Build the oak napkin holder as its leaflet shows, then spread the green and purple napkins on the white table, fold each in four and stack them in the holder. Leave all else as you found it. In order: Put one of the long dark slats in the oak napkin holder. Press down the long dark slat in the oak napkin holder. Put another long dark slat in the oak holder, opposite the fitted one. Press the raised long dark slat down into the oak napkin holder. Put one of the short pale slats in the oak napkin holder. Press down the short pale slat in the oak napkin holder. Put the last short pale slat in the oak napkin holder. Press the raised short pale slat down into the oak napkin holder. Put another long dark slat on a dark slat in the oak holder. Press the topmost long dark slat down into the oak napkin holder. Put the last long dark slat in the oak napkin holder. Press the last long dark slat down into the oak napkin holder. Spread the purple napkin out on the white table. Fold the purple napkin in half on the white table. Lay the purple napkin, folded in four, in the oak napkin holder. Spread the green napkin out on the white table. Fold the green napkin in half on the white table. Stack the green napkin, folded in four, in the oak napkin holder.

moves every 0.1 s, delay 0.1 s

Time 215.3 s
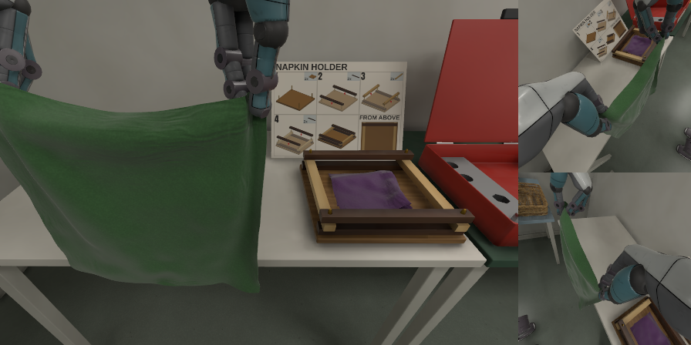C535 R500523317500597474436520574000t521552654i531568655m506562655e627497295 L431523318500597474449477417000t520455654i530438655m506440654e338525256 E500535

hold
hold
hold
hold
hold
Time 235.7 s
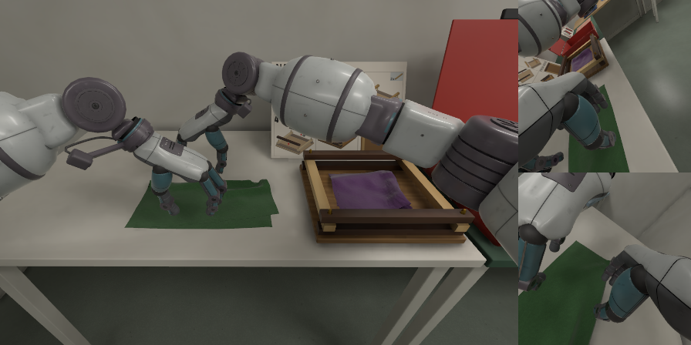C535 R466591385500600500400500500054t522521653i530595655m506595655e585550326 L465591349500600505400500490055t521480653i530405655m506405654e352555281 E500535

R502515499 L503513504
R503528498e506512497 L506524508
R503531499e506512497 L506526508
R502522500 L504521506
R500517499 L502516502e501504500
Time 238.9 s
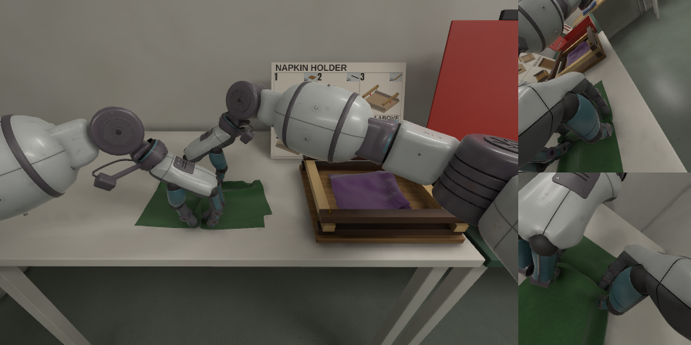C535 R467605384500600500400500501010t521538654i530570655m506566655e586556326 L468603353500600506400501490014t521462653i529421655m506434655e354560283 E500535

Rt500507500i500494500m500495500 L498505501t500495500i500507499
R500505500t500503499i500493499 L498504501t500494500i500508499
R500501500t501508498i500495498m500497499 L498499501t500493500i500507500
R500495501t501515496i499491497m500495498 L499493501t500499500i500506500
R500486501t502521494i499490496m501494497 L500486501t500500499i500506499
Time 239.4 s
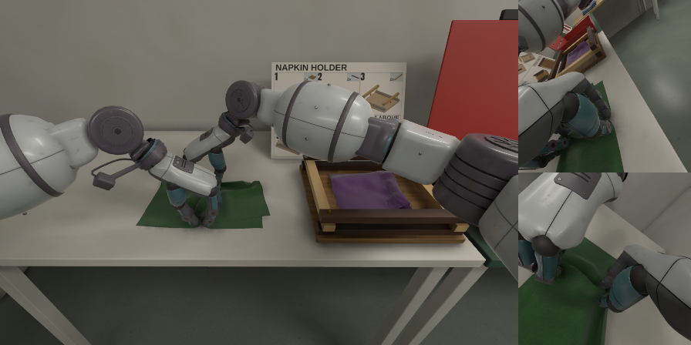C535 R467604383500600500400500501001t521540654i530563655m506562655e586556325 L468603353500600505400500490004t521458654i529430655m506437656e354560283 E500535

R500480500t502521494i499489496m501494497 L501481500i500507499
R500479499 L500480499t500497499m500501499
R500483499 L500482499t500490498i500503499m500502498
R500490500i499488495 L500490500t501484496i500506497m500504497
Lt502480494i500509496m501506497
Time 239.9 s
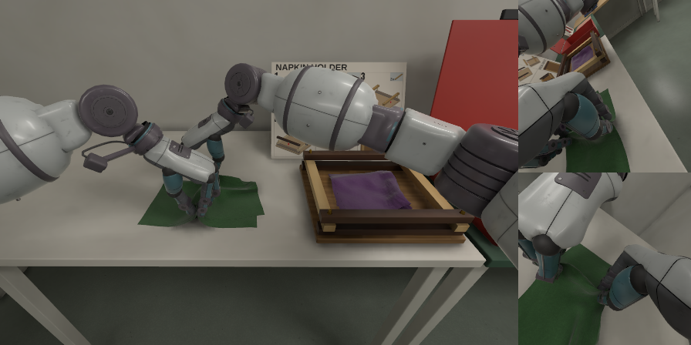C535 R467595383500600500400500501000t522545654i530564655m506560655e586552326 L468594353500600505400500490000t522457654i529437655m506439655e354557284 E500535

hold
Ri500487495 Lt501482494
hold
R500498500e501496500 L500497500
R503486500e503490500 L502486500e501492503
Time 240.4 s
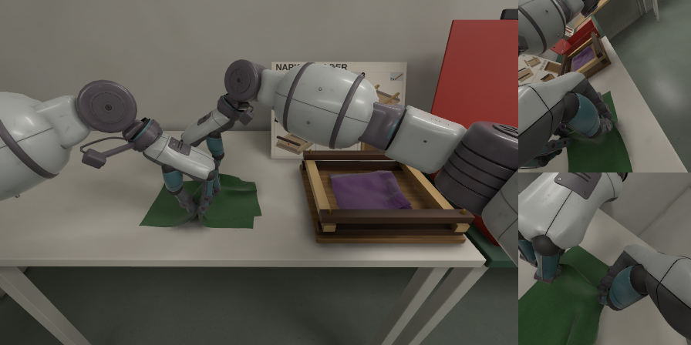C535 R467594383500600500400500501000t522545654i530564655m506560655e586551326 L468592353500600505400500490000t522455653i530436655m506438655e354557284 E500535

R506472500e504485500 L505472500e503487507
R508459499e504480500 L508459500e505483510
R510452499e504476500 L510452500e508481513
R514450500e507475498 L514450501e512480517
R521454501e511477496 L521454501m500507496e517481521
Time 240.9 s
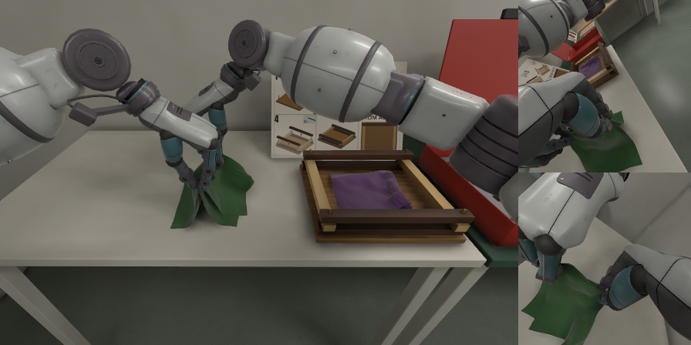C535 R471575383500600500400500501000t522545654i530564655m506560655e588542326 L472573353500600506400500490000t522455653i530436655m506438655e356549288 E500535

R533465503e520484493 L533465502499501500500e525484527
R544478503e528492490 L543478503e531488531
R551492505e534500487 L550492504e534493531
R552500505500501500500e535504485 L552500504499501500500e535496530
R552505504e535507484 L552504504e538498529
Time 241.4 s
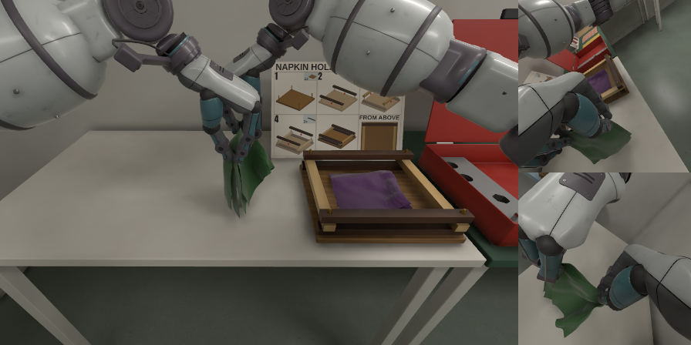C535 R492562385500600500400500502000t522545654i530564655m506560655e600536321 L492560354500600504400500491000t522455653i530436655m506438655e370542303 E500535

R552505504499501500500e533506483 L551506504499501500500e538498527
R553504504e531505483 L551505504e539498525
R553504504500501500500e530505482 L552506504499500500500e541499524
R553505504e528505482 L552506504e542499522
R552505504e526505482 L552506504500501500500e543498520
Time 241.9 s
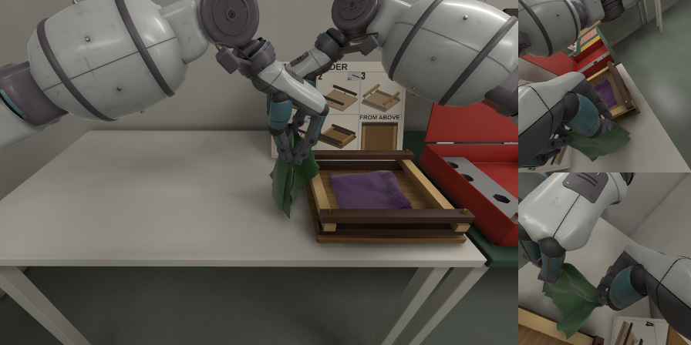C535 R521564387499600500400499504000t522545654i530564655m506560655e619539312 L521562356499600501400499493000t522455653i530436655m506439655e392540317 E500535

R552508504500501500500e525506481 L552508503500501500500e545498519
R552510503500501501500e525508480 L552510503499501501500e546498517
R552514502499501504500e525511479 L551515502500501503500e549497515
R551518501499500506500e525515478 L550519501501500505500e550496512
R550522501500500507500e523517477 L550523500501500507500e553496511
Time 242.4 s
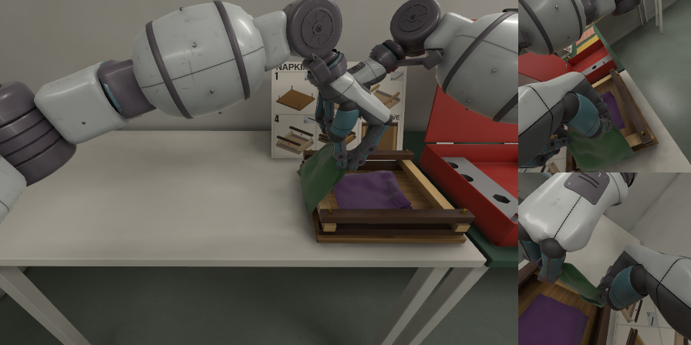C535 R549570388495600500400495505000t522545654i530564655m506560655e633543301 L548568357495600500400495495000t522455653i530436655m506439655e418539327 E500535

R549524501500500507500e521517477 L549525500501500508500e556497509
R548525500500500507500e519516478 L548526500501500508500e556497506
R547527500500500507500e516516480 L547527500501500507500e555499503
R543530500500500506500e512515483 L543530500501500505500e550505501
R536533500 L537534500501500503500e539511498
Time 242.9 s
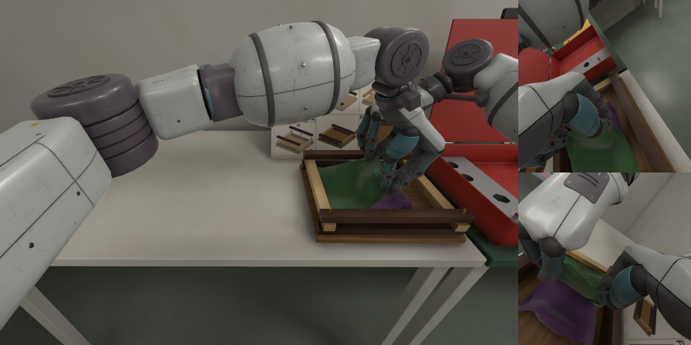C535 R575583388481598500402481505000t522545654i530564655m506560655e644552288 L574581357481598500402481495000t522455653i530436655m506438655e448537331 E500535

R526531500500500501500 L526532500
R517523500 L517525500
R509513500 L507514501
L502505500
hold
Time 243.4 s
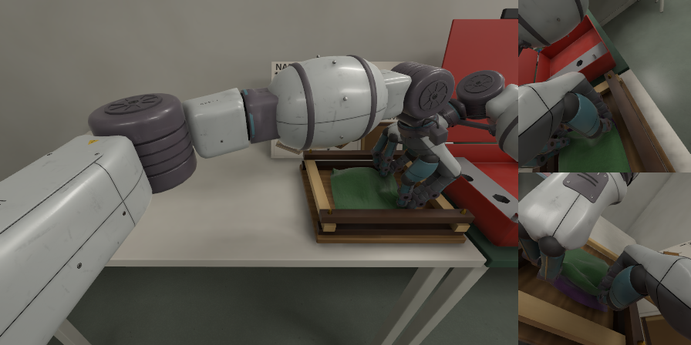C535 R585595388478598500402479505000t522545654i530564655m506560655e647558284 L585593357479598500402479494000t522455653i530436655m506439655e462543330 E500535

L499501500500500500500
hold
hold
L500500500
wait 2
Rt501517495i499489496m500497498 Lt501484495i499508496m500505497
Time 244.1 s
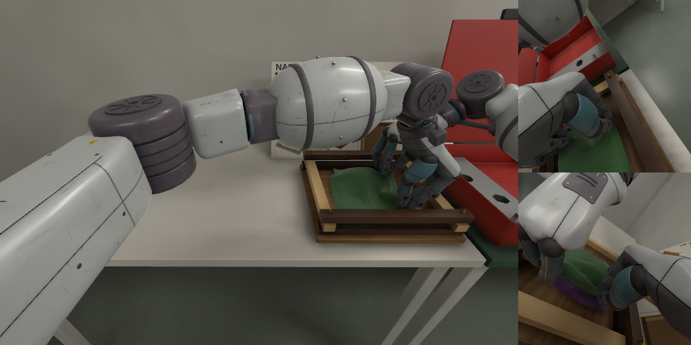C535 R585595388479598500402479505000t522545654i530564655m506560655e647558284 L585594357479598500402479494000t522455653i530436655m506439655e462543330 E500535

R501499501t500506497i500500498m499506499 L501499500t500494497i499499498m500495499
Rt500494499i500513500m499517500 L501498500t499506499i500487500m500485500
R500499500t500488500i500518500m500516500 Lt499513500i500483500m501485500
R500499500t499485501i500519500m500517501 L500499500t499515501i500483501m500483500
R501498500t499491501i500509500 L500498500t500509501i500492500m500491500
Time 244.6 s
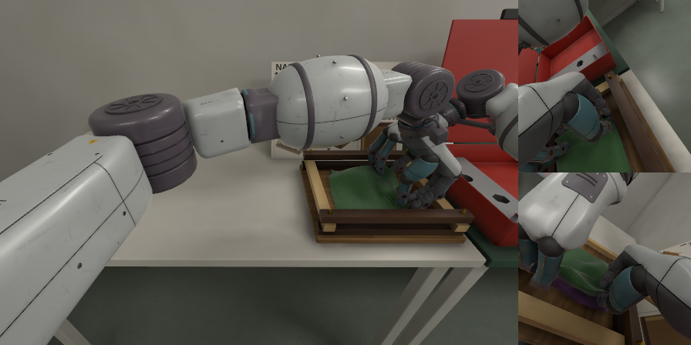C535 R585595388479598500402479505017t522539653i530577655m506575654e647558284 L585593357479598500402479494018t521461653i530422654m506424655e462543330 E500535

Rt500497500m500505500 L501495500i500498500e501491500
R501498500 L501491500e501483500
R501493500 L501481500t500499500e502475500
R501486500 L500470500e500475499
R500476499 L500457500e502473498
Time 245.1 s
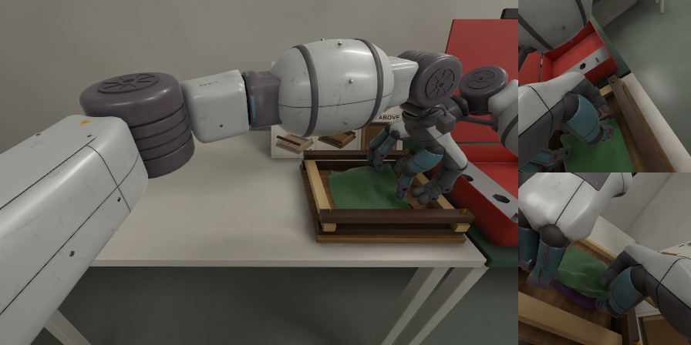C535 R586592388479598500402479505028t522533653i530583655m506582654e647557284 L585586357479598500402479495029t521467653i530418654m506418654e463536330 E500535

R500467499 L498451500500499500500e502480498
R500460499 L486456498500497499500e486487500
R501457499 L470468497500494498500
R502458492499504498500 L455479497501492497500
R504462484499508496500e514481484 L448488496501491496500e439498500
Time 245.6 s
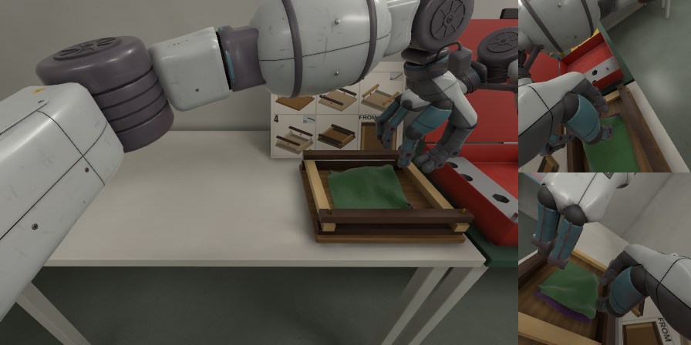C535 R586573387479598500402479506028t522534653i530583655m506582654e647551285 L577565356481598500402481488028t521466653i530418654m506418654e456526330 E500535

R508468475499511495500e520482474 L446493494500491495500e435500497
R510475470498513494500e522486468 L446493493500490496500e437500493
R510480469498514494500e522488466 L446493494500490496500e438501489
R510481470499514494500e520488467 L447494495500491496500e440502486
R509480470498513494500e517489469 L446494495500491496500e442502483
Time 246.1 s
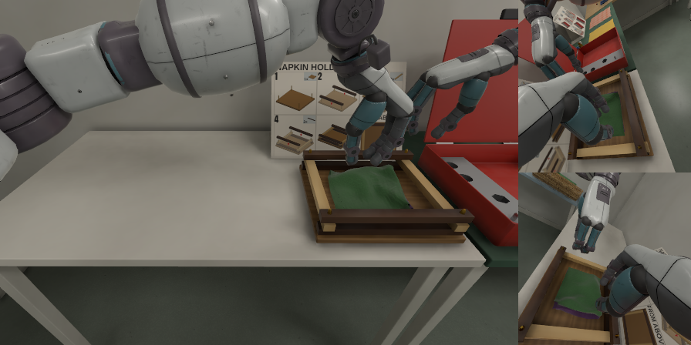C535 R591558373491600501405491529028t522534653i530583655m506582654e657542272 L548561353490600500405491470028t521466653i530418654m506418654e422525327 E500535

R508480471498513495500 L446493494500490496500e444501480
R507484476499511496500 L447493494500490496500
R506488482499508496500 L449494494500491497500
R504494490499504498500 L456495496500493498500
L466496498500494498500e468501481
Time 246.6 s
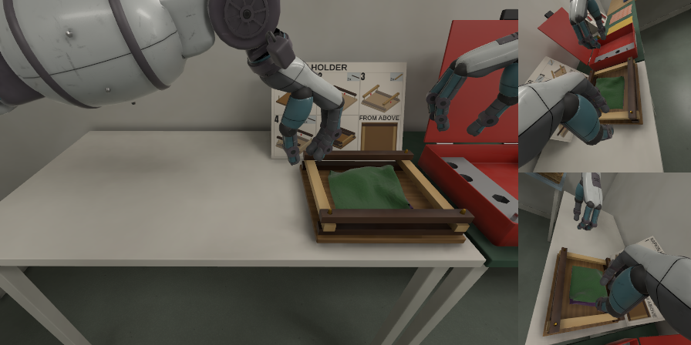C535 R596549360500600501412499547028t522534653i530583655m506582654e664537258 L520558350498600500411499454028t521466653i530418654m506418654e391528316 E500535

R501501501499500500500 L482499499e483498489
hold
hold
hold
R500499497500502500500t500499500i500501500m500502500 L495499498500498500500t500502500i500498500m500498500
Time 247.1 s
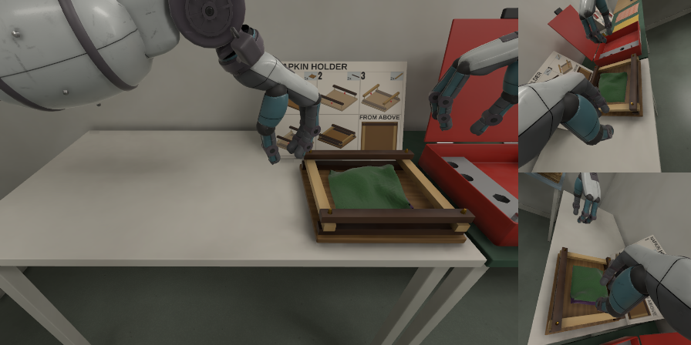C535 R596549360500600500412500547028t522534653i530583655m506582654e664537257 L513557349500600500413500451028t521466653i530418654m506418654e382527311 E500535

R500499494500503500500t500495500i500504500m500505500 L490498496500496500500t500506500i500495500m500494500
R500498491500504500500t500492500i500508500m500508500 L487497495500496500500t500509500i500491500m500491500
R501498490500505500500t500489500i500510500m500510500 L485497494500495500500t500511500i500489500m500489500
R502498489500507500500t500489500i500511500m500511500 L482497493500494500500t500511500i500489500m500489500
R501497488500507500500t500489500i500511500m500511500 L480496492500493500500t500512500i500489500m500489500
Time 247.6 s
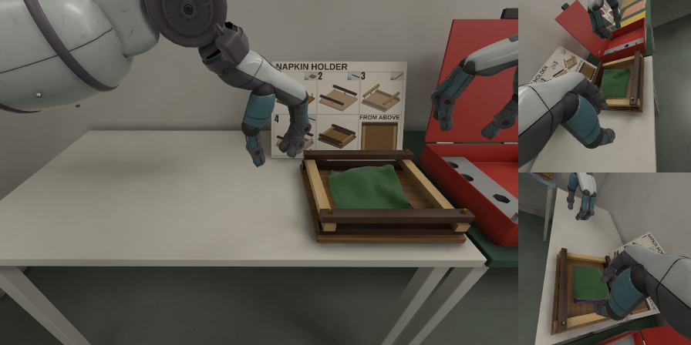C535 R596549356500600500416500554046t521525653i530591655m506591654e666537253 L507555347500600500417500444048t521476653i530407655m506407655e377527307 E500535

R501496487500507500500t500488500i500511500m500511500 L479496491500492500500t500512500i500489500m500489500
R501497486500508500500t500488500i500512500m500511500 L479496491500492500500t500512500i500489500m500489500e484494485
R501498486500508500500t500488500i500512500m500511500 L479496491500493500500t500512500i500489500m500489500e484493484
R502497486500508500500t500488500i500511500m500512500 L478496491499493500500t500511500i500489500m500489500
R502497486500508501500t500489500i500511500m500512500 L478496491499492500500t500511500i500489500m500489500
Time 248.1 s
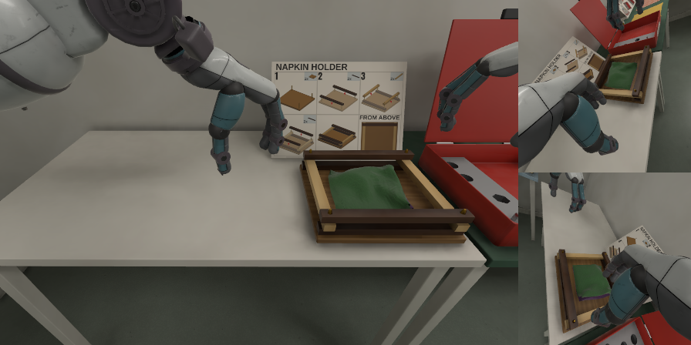C535 R597547349500600500425500566081t521507653i530609655m506609654e669536245 L495554342500600500426500433083t521494653i530390655m506390655e368525299 E500535

R501497486500507501500t500489500i500511500m500512500 L478496492500492501500t500511500i500489500m500489500
R501497487500507500500t500489500i500509500m500511500 L479496491500493501500t500512500i500493501m500489500
R502497487500508500500t500489499i500507500m500511500 L479496491500493500500t501511499i500493500m500489500
R501497487500507500500t500492498i500507499m500508500 L479496491500492500500i500493499m500492500
R501497488500506500500i500506499 L478496492500492501500i500494498e486496483
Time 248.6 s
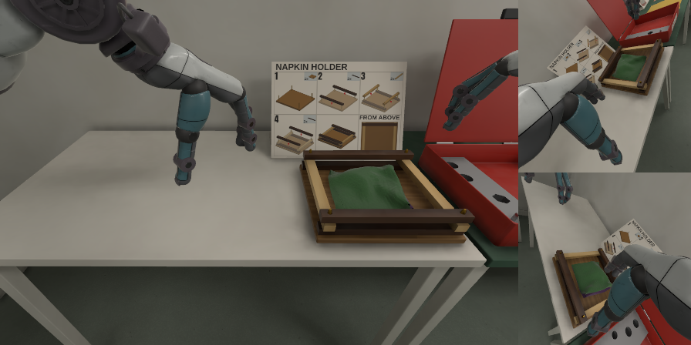C535 R598546342500600500435499576116t521489653i530625655m505627655e671536236 L483552337500600500436501423117t521512652i530376655m505373655e359525290 E500535

R501498490500506500500 L480497492499493501500e487496483
R501499492500505500500 L482497493499494500500t500501500e489496484
R501499494499504500500 L484498494500495500500e490499486
R501499495t501500500 L486497495500495501500
R500500497500501500500t500500501 L489498496500496501500
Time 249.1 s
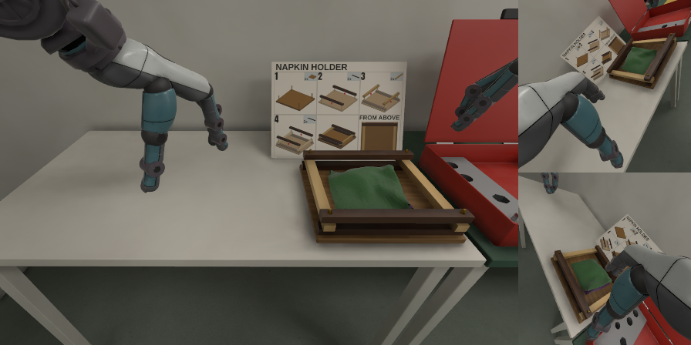C535 R598545337500600500443500582119t521486651i530628654m505630655e672536231 L473550333500600500446500416119t522514652i530376655m505370655e352524281 E500535

L492499496500497500500
R500500500 L496499498
hold
hold
hold
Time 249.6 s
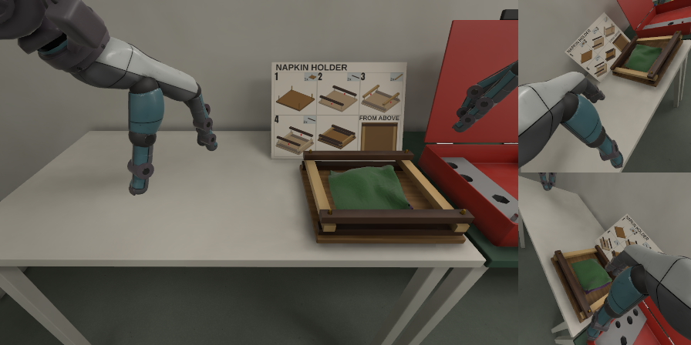C535 R598545336500600500443500582119t521487652i530628654m505630655e672536230 L471550332500600500449500414119t522514652i530376655m505370655e350524278 E500535

L500500500
hold
hold
hold
hold
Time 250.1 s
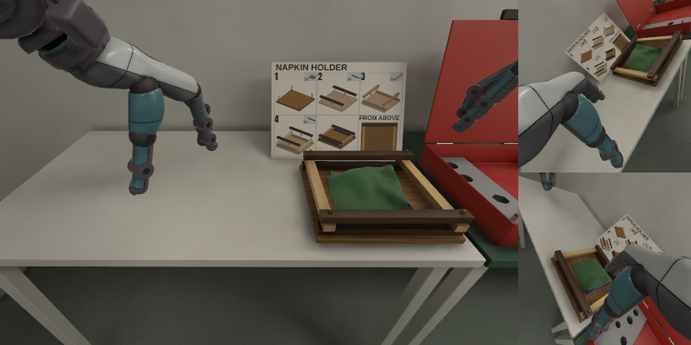C535 R598545336500600500443500582119t521487652i530628654m505630655e672536230 L470550332500600500449500414119t522514652i530376655m505370655e350524278 E500535

hold
hold
hold
hold
hold
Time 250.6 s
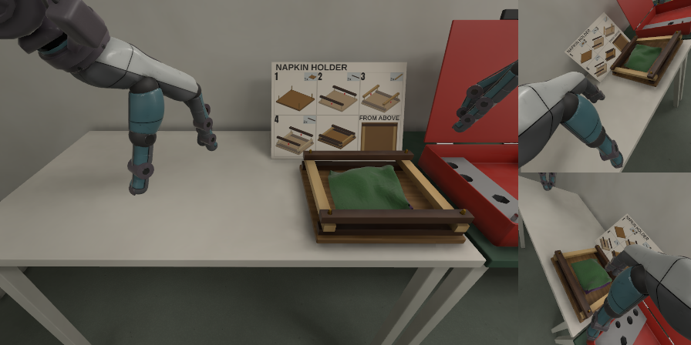C535 R598545336500600500443500582119t521487652i530628654m505630655e672536230 L470550332500600500449500414119t522514652i530376655m505370655e350524278 E500535

done
